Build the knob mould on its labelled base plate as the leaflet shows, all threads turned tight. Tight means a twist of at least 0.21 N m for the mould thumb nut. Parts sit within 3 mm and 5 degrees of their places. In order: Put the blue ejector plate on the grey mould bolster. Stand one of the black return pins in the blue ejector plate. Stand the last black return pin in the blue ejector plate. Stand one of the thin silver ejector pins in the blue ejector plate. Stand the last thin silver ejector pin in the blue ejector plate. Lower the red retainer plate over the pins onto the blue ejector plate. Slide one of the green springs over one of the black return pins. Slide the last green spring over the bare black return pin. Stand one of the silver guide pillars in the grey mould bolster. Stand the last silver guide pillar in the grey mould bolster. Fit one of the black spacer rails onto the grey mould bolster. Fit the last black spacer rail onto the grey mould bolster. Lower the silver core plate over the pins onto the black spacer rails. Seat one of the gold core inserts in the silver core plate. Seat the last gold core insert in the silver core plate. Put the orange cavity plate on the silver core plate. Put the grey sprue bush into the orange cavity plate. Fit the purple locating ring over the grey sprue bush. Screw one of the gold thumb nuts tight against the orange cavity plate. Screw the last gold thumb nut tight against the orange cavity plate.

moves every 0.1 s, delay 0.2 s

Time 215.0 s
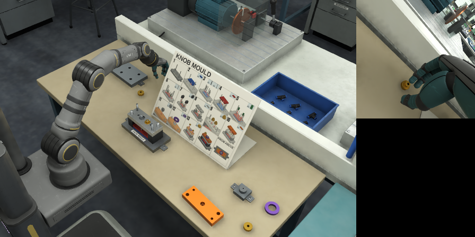C546 R478769579500600499574500568024t513521605i517558606m504558606e421701492

R513522508
R505514504
R502506500
hold
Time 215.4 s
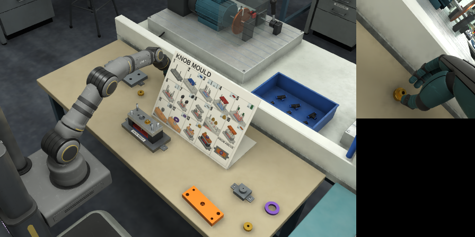C546 R487778584500600500572500569024t513521605i517558606m504558606e430713499

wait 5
R500499499
hold
hold
hold
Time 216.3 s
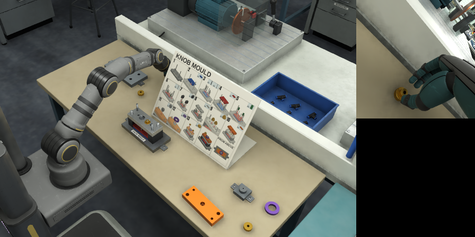C546 R488779583500600500572500569024t513521605i517558606m504558606e430713499

R500503499
R500507499
R500510499
R501510499
R501508500
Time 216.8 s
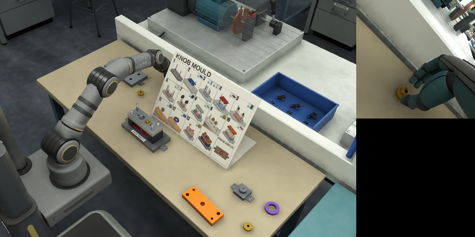C546 R487780583500600500572500569024t513521605i517558606m504558606e430713499

R501507500
hold
hold
hold
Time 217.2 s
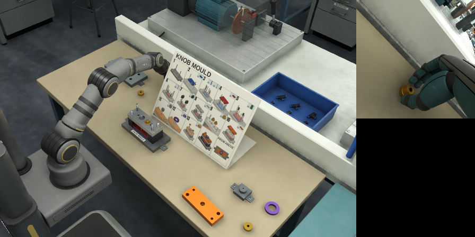C546 R488783583500600500572500569024t513521605i517558606m504558606e430714500

Rt501506500i500497500m500496500
Rt500506500i501497500m499497500
hold
Rt501506499i501497500m500497500
Ri500497500
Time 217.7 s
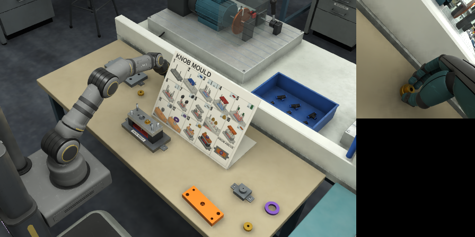C546 R488784583500600500572500569016t513526605i518555606m503555606e430714500

Rm500497500
R500500499t500503500i500497500m500497500
Rt500505499
R500500499t500506499m500497500
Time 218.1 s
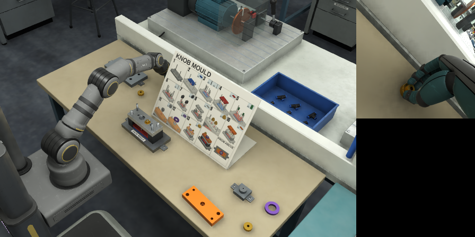C546 R488784583500600500572500569011t514529605i518553606m503553606e430714500

Rt499507498i499497500m500497500
Rt499508498
Rt499508498
hold
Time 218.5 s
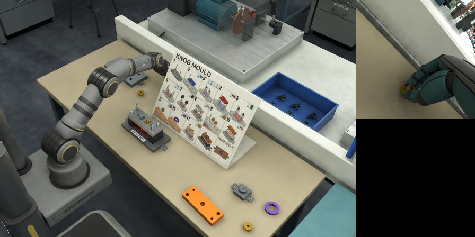C546 R488783583500600500572499569010t513531605i518552607m503554607e430714500

R500499499
R499489496
R496477491
R486465481
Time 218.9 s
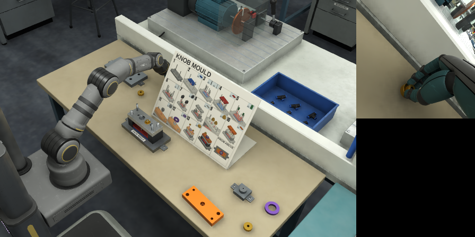C546 R487783583500600500572500569009t513532605i518552607m503554608e430714500

R475460471
R468462462
R466466456
R467471452
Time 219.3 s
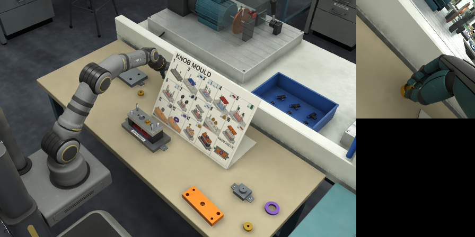C546 R480770574501600501572499569009t512532604i518552607m503554608e423700490

R468473450
R470476447
R473478445499499501500
R478481441
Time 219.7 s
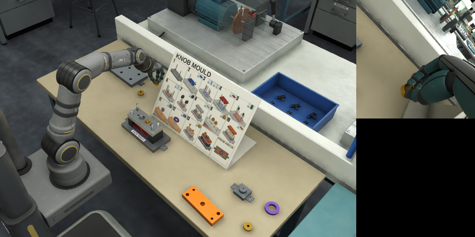C546 R470761559501600501572499569009t512532604i518552607m503554608e413690478

R482484440
R487487438
R490490437
R494496437
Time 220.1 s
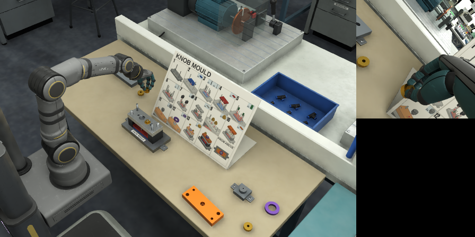C546 R461754535501600501571499570008t512533604i518552607m503554608e394684459

R497503440
R499513453
R498519469
R499519484
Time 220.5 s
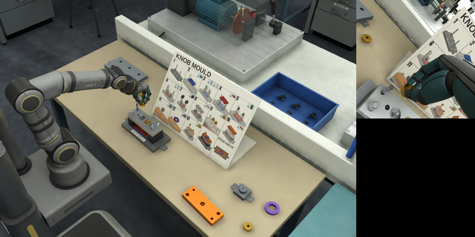C546 R459754514500600501571499570008t512533604i518552607m503554608e382685448

R500513494
hold
R501502500
hold
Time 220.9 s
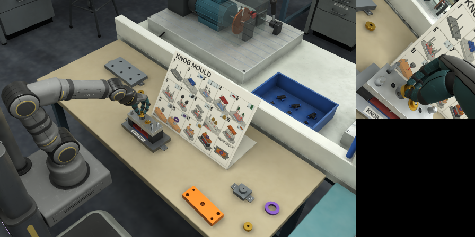C546 R459760510500600500571500570008t512533604i518552607m503554608e382686447

R501500500
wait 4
R501500501
hold
hold
hold
R500498500501500496500
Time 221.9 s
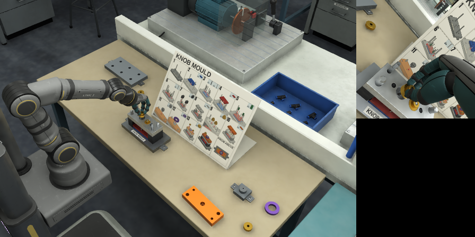C546 R459760510500600500571500570008t512533604i518552607m503554608e382686447

R498497500501500492500
R498499500501500492500
R499501500
R501502500
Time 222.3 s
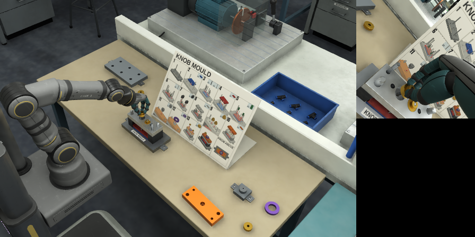C546 R458759510506600501571495570008t512533604i518552607m503554608e381686446

hold
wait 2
R501501500500499500500
R500501500500499499500
R500503500
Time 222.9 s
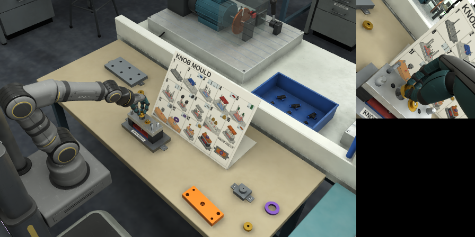C546 R458760510508600501571493570008t512533604i518552607m503554608e379686445

R500504500501500499500
R501506500
R501507500
R501500500
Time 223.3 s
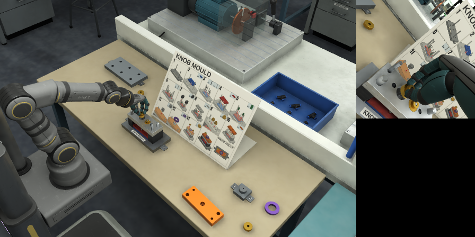C546 R458761510509600502570492571008t512533604i518552607m503554608e379686445

Rt499497500m500498499
hold
Rt499497499
Rt499498500m500499500
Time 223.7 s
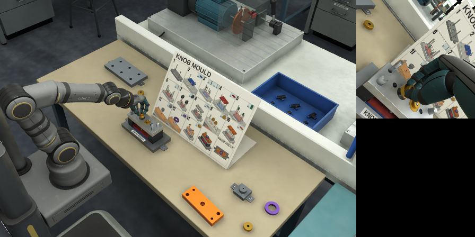C546 R458761510510600502570492571009t512531605i518552607m503553607e379687445

Rt500500499i500499500
Rt501504500i499498500m500499500
Rt501503500m500499500
Rt501499500i500501499m501498498
